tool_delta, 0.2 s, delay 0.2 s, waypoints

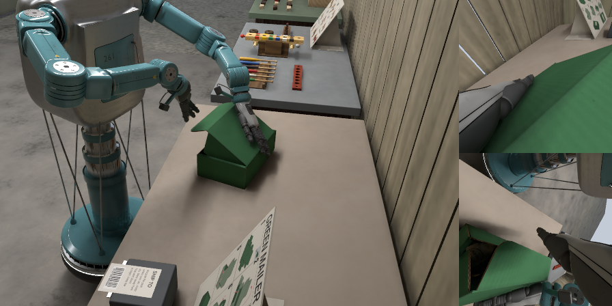R -50 604 1194, 85 53 -1, -30 49 82, 30, tips 56 103 75, 27 144 96, 4 154 102. L 50 713 1196, -33 92 -21, -77 -14 62, 29, tips 55 -104 75, 27 -144 97, 4 -153 102. Base. Camera 777, 1 53 85, 100 -3 0

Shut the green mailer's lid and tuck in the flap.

R505485532500501501501t500500500i499501499m500499501 L496500508496500499499t500500500i498502502m499501501 B500500500
